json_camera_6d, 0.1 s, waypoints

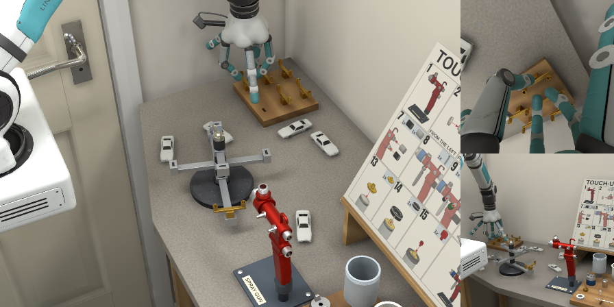R 37 -177 1664, 5 75 66, 91 -31 29, 25, tips 0 -20 146, 113 -37 129, 12 17 147, -12 16 147, -113 -36 129. Base. Camera 1030, -4 -75 -66
{"arm": {"position": [0.037, -0.177, 1.664], "rotation": [-0.421, -0.583, 0.695, 0.906, -0.310, 0.288], "gripper": 0.025, "thumb": [0.000, -0.020, 0.146], "index": [0.113, -0.037, 0.129], "middle": [0.012, 0.017, 0.147], "ring": [-0.012, 0.016, 0.147], "little": [-0.113, -0.036, 0.129]}, "base": [0.000, 0.000, 0.000]}

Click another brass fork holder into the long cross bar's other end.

{"arm": {"position": [0.037, -0.161, 1.678], "rotation": [-0.421, -0.583, 0.695, 0.906, -0.311, 0.288], "gripper": 0.026, "thumb": [0.000, -0.020, 0.146], "index": [0.113, -0.037, 0.129], "middle": [0.013, 0.017, 0.146], "ring": [-0.013, 0.016, 0.146], "little": [-0.112, -0.037, 0.129]}, "base": [0.001, 0.000, 0.000]}
